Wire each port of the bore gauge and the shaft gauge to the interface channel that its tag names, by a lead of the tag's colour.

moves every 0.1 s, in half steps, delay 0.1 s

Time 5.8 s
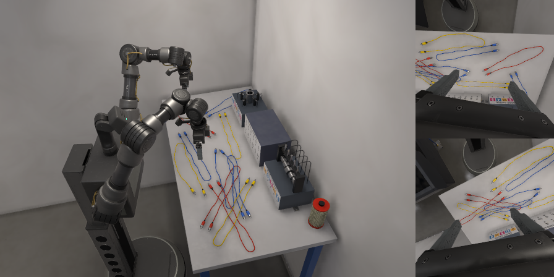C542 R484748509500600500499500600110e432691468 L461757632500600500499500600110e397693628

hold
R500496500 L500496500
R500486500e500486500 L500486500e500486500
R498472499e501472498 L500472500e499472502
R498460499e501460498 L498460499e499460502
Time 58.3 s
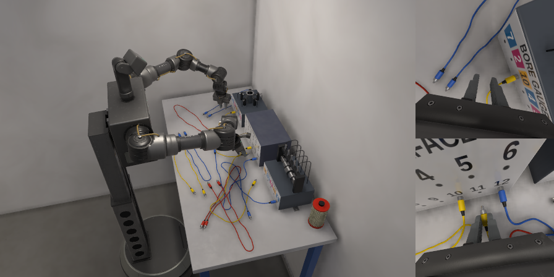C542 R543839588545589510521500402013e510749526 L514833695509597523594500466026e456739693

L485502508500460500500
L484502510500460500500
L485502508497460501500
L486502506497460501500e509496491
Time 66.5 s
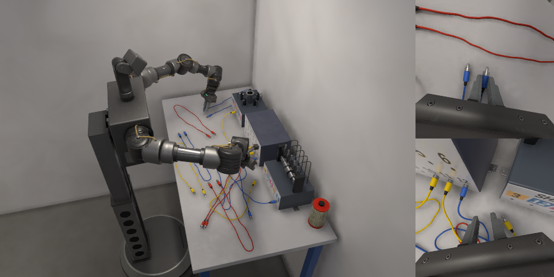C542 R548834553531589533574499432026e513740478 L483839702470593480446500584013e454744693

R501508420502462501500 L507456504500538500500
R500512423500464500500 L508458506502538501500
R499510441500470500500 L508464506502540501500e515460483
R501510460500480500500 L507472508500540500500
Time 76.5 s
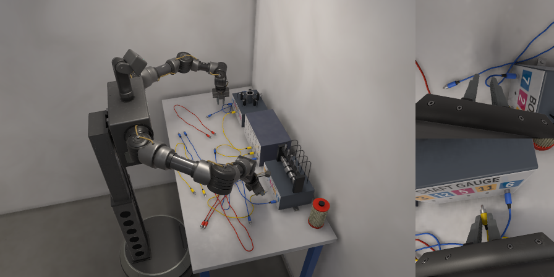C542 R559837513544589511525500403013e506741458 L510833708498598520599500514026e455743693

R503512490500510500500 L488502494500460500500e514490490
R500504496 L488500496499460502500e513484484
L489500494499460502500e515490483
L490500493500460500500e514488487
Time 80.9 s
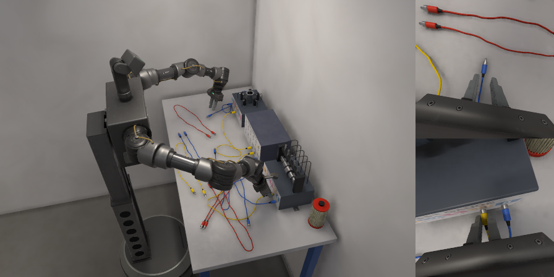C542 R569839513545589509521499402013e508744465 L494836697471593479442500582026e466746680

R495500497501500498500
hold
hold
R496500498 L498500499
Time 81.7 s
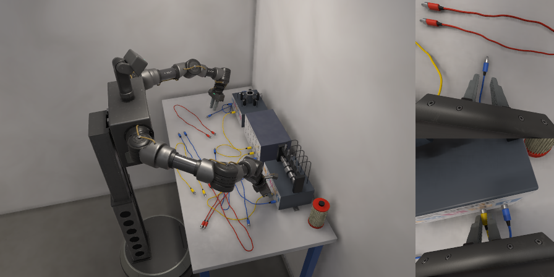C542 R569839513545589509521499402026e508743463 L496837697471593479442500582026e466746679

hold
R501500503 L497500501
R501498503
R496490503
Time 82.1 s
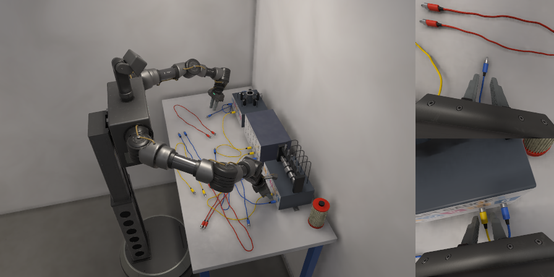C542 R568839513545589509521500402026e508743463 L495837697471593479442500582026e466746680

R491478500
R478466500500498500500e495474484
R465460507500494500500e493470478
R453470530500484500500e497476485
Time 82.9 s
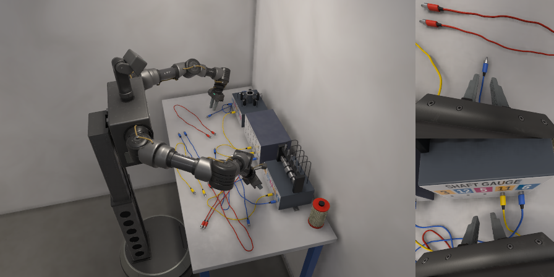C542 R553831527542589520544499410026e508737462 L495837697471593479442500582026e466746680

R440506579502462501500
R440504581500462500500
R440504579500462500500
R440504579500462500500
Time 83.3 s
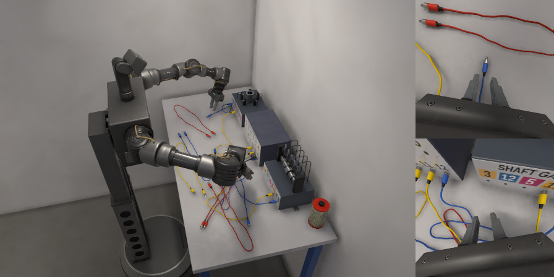C542 R540832544535589530567499426026e510739469 L495837697471593479442500582026e466746680

R440504579500462500500e515500549
R440504581500460500500
R440504579499462502500
R439504579501462503500
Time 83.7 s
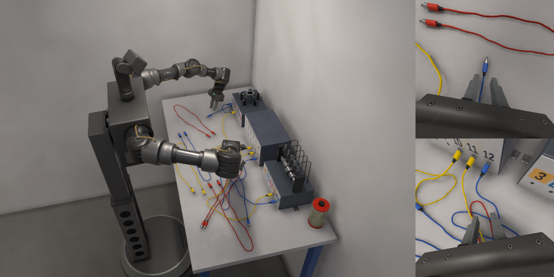C542 R528833561525589538585499447026e513740480 L495837697471593479442500582026e466746680

R440502579502462501500
R440504577500462500500
R440504577500462500500
R440504577500462500500e504500574
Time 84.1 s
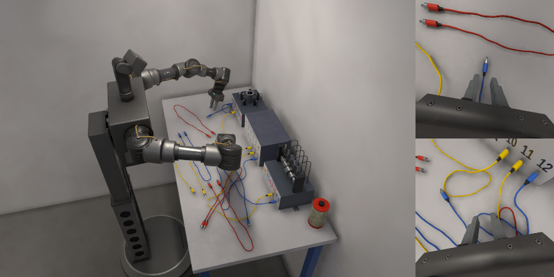C542 R517834575515589543595500469026e515741489 L495837697471593479442500582026e466746680

R439504579500460500500
R440506577500462500500
R443510570500464500500
R456508554500472500500
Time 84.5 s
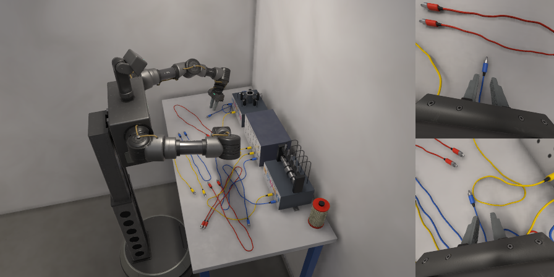C542 R502836593501589545600499500026e515743508 L495837698471593479442500582026e466746680

R470506536500482500500
R485504517500492500500
hold
hold
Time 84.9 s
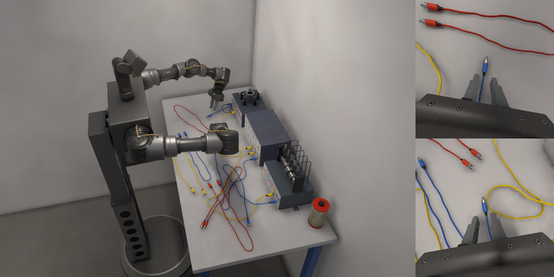C542 R498836598497589545600499508026e514744514 L495837698471593479442500582026e466746680

hold
hold
R500506513502500501494
R498514526
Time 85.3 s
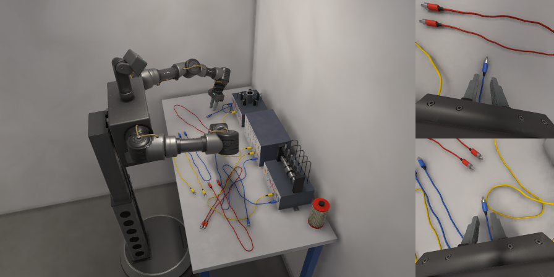C542 R498837598497589545600500508026e514744514 L495837697471593479442500582026e466746680

R497524537500498500500
R497530541
R499534529
R500532513
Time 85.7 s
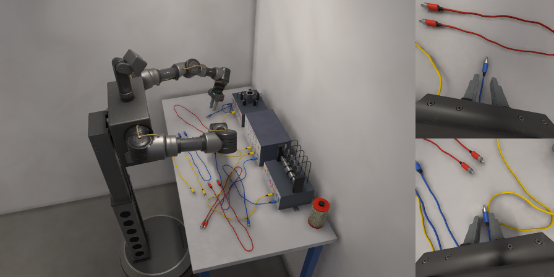C542 R498843606496589545600500509020e512749521 L495837698471593479442500582026e466746680

R499524502
R499516497500500500500
R501508498
hold
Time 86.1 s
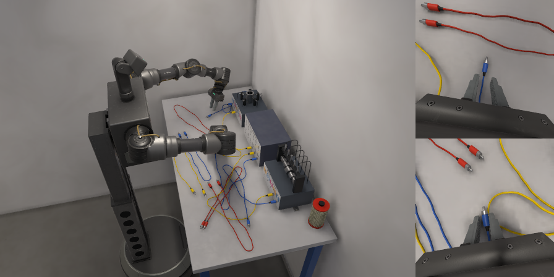C542 R498847606496589545600500509020e511752522 L495837697471593479442500582026e466746680

hold
R500498500500500500480 L500500500
hold
hold
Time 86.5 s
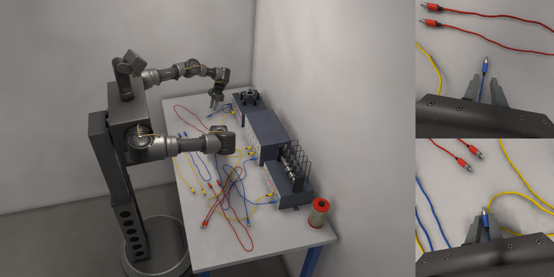C542 R498847606496589545600500509013e511752522 L495837698471593479442500582026e466746680

hold
hold
hold
R501490498
R502476496500502500500
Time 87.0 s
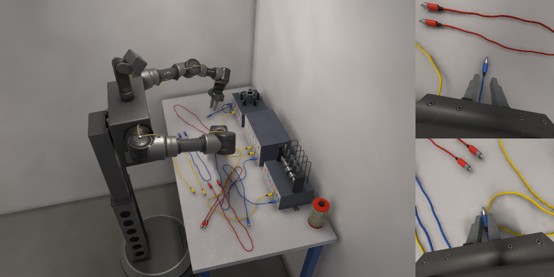C542 R498847606496589545600500509013e511752522 L495837697471593479442500582026e466746680

R509454487500508500500
R519434476500514500500
R530420464500520500500e516436456
R537418454500526500500e513430453
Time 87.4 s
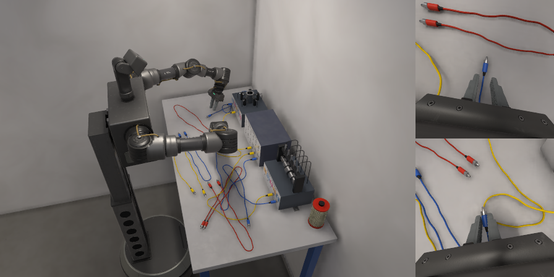C542 R502834602501589546600500499013e514742516 L495837697471593479442500582026e466746680

R543428448500532500500
R547442444499534502500
R550462438499536502500
R551476436500538500500
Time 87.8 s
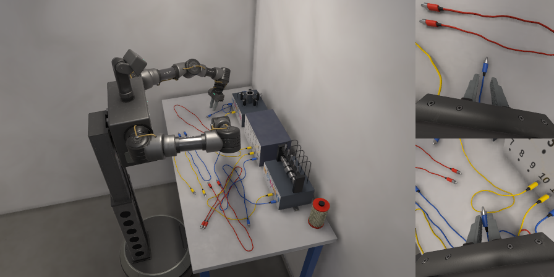C542 R512821590511589544597500475013e515732504 L495837697471593479442500582026e466746680

R553488437500538500500
R554496436500538500500
R552502435500538500500
R550502434498538499500
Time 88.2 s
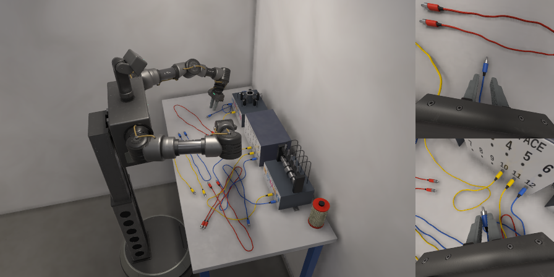C542 R523820576523589540586501450013e515731493 L495837697471593479442500582026e466746680

R552504435498538499500e496494464
R551508436500536500500e496498464
R551516436500536500500e495504466
R552522435500538500500
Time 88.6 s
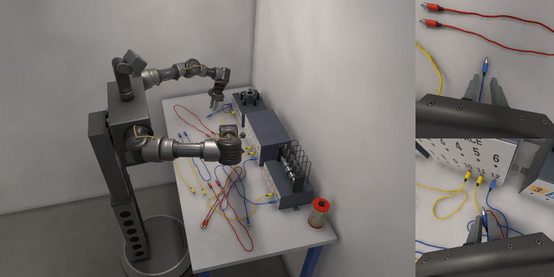C542 R534822563532589532570501429013e514731485 L495837697471593479442500582026e466746680

R551530432498538499500
R551538432498538499500
R550542434500538500500
R550546434500538500500
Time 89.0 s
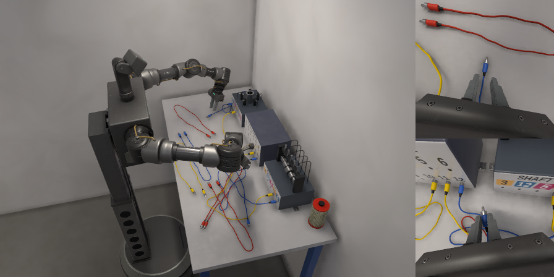C542 R545829549539589522548500412013e513736480 L495837697471593479442500582026e466746680

R548546435501538498500
R544542437500536500500
R534532452500526500500
R524522467498518499500
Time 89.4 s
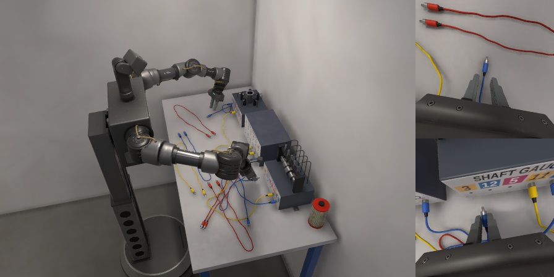C542 R554838537543589512525501403013e512743476 L495837697471593479442500582026e466746680

R512510486e502500505
R504502497
hold
hold
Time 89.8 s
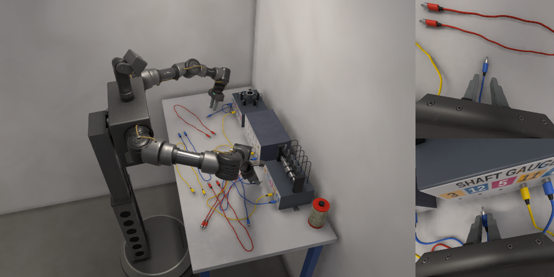C542 R555839535544589509521500402013e513743477 L495837697471593479442500582026e466746680

hold
hold
R522496505501502498500
R543492509502502496500
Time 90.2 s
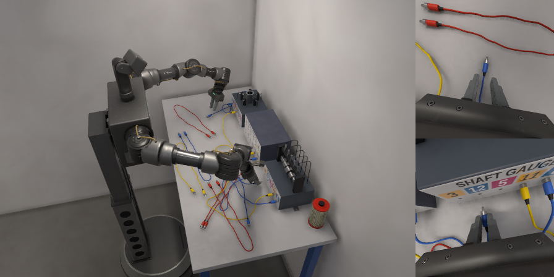C542 R557839535545589509521500402013e513743478 L495837697471593479442500582026e466746680

R541494508
R527498505
R521500507501500498500
R522498505
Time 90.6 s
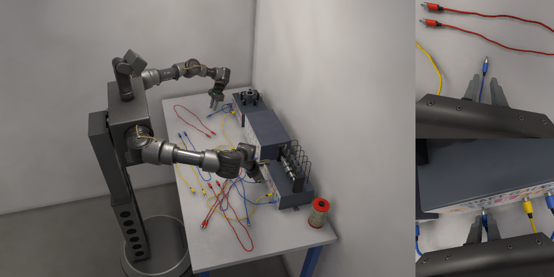C542 R563838536545589510521500402013e513743480 L495837697471593479442500582026e466746680

R521498504500500496500
hold
R517498502
hold
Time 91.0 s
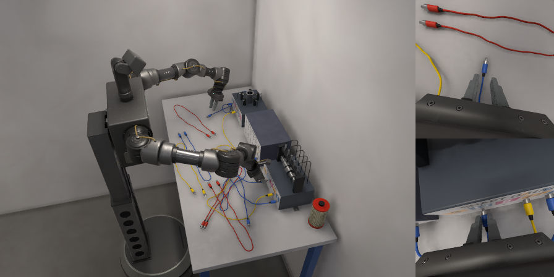C542 R564838537545589509521500402013e513744481 L495836697471593479442500582026e466746680

R519498503
R529498504501502498500
R541500508
R545502510503502490500
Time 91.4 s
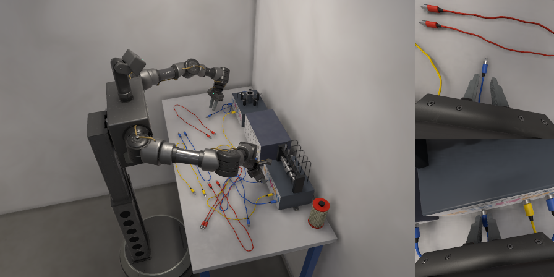C542 R564838537543590509521500402013e514743483 L494836697471594479442500582026e466746680

R543504509505502482500
R537502506
R533500506503502495500
R517500502501502498500
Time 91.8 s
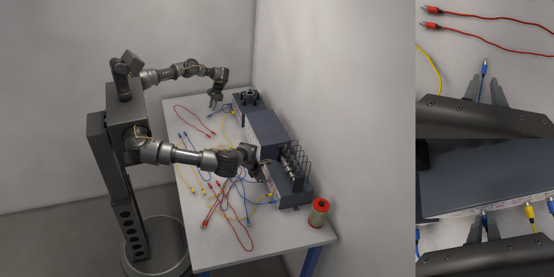C542 R565838537545589510521500402013e513744482 L494836697471594479442500582026e466746680

R500500500501500498500
R496500500501500498500
R496500500
hold
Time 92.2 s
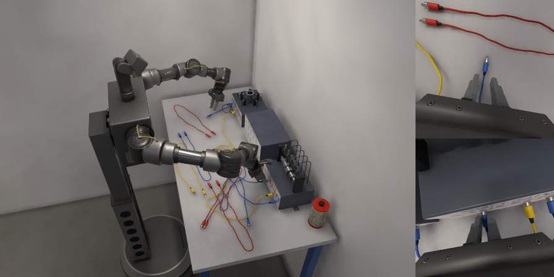C542 R565838537545589509521500402013e514743481 L496837698471593479442500582026e466746680

R496500498 L498498499
R496500498500500500513 L501502498
L494510495
R496498498 L483518489500498500500
